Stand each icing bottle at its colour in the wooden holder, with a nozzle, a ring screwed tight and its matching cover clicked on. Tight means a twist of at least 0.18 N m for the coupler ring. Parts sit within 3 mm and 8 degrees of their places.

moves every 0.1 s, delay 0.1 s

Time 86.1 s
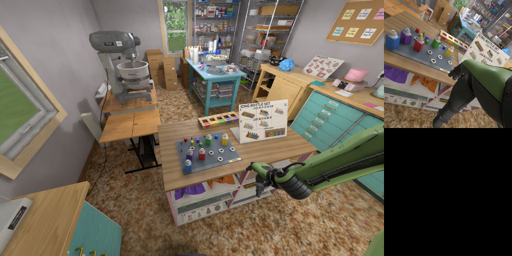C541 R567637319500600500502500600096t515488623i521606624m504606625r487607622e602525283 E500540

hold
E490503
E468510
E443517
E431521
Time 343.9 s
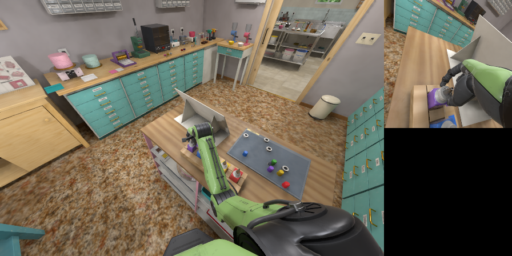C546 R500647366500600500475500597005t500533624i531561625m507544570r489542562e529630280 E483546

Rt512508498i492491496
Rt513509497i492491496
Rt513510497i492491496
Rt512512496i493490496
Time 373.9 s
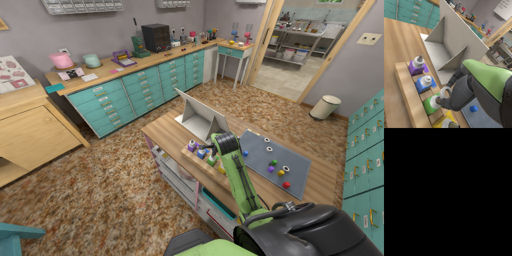C546 R527636342500600500510500599017t515525624i515567626m507545562r489543556e553633268 E483546

R501515499500499500500
R500509500
hold
hold
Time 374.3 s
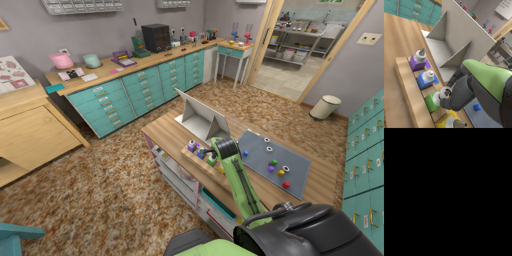C546 R527642342500600500509500600017t515525624i515567626m507545562r489543556e555634263 E483546

hold
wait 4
R500501500
R500503500
R500505499500499500500
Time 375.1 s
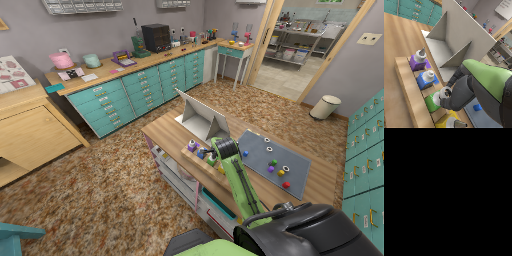C546 R527642342500600500509500600017t515525624i515567626m507545562r489543556e555634263 E483546

R500506499
R500506500
R500505500
R500505500500499500500
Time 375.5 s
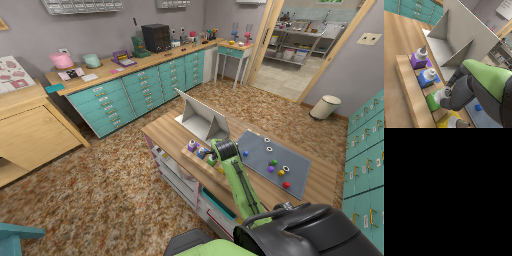C546 R528645342500600500508500600017t515525624i515567626m507545562r489543556e555634262 E483546

R500505500
R500504500
hold
hold
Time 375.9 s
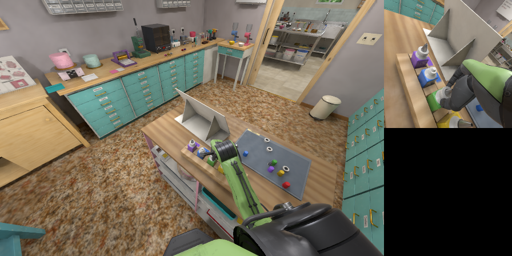C546 R528646342500600500508500600017t515525624i515567626m507545562r489543556e555634261 E483546

hold
R500501500t501506499i501494499m500500501r500500501
Rt500496500i500504500m500500502r500499502
Rt498495500i502505500m500500503r500499503
Rt492497500i508503500
Rt485502500i514498500m500500502r500500502
Rt483508500i516493500m500499502
